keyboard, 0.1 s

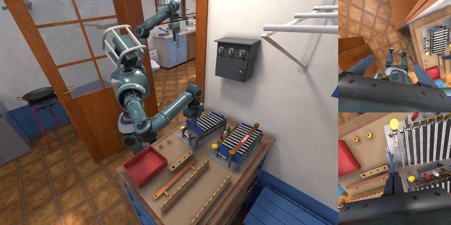R 88 580 702, 0 100 -1, 81 1 59, 2. L 29 235 1233, 0 100 0, 14 0 -99, 110. Base. Camera 1683, -5 57 82, 100 9 0

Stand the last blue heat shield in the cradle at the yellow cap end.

R> a4 f5 w12 x2
